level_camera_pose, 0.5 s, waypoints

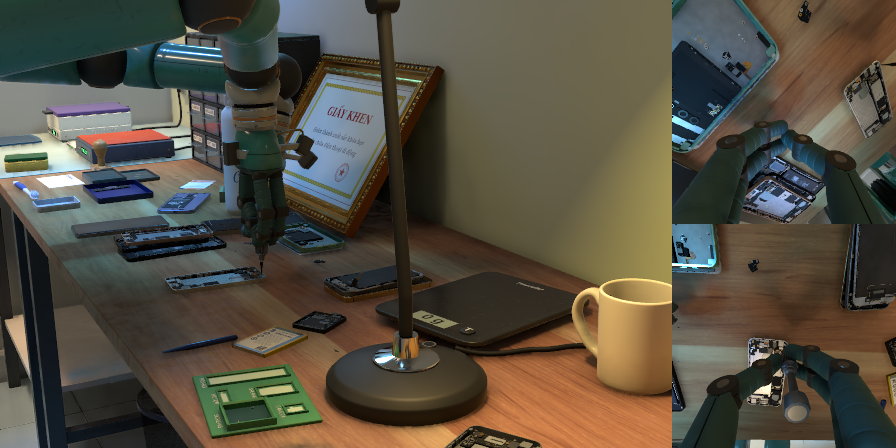R -111 324 1228, 1 100 0, 51 -1 -86, 3, tips 0 -9 145, 12 9 146, -12 13 146. L -137 353 1381, -19 95 -23, -34 -29 -90, 0, tips 0 6 145, 12 -4 146, -12 -3 146. Base. Camera 391, -1 25 97, 100 2 0
R472581557501600500551499414003t500500500i500500500m500500500 L466588595481595477466471410000t500500500i500500500m500500500 B500500500

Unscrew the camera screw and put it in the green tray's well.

R472583557501600500551499414000t500514493i500494498m500483493 Lt500498499i500502499m500502500
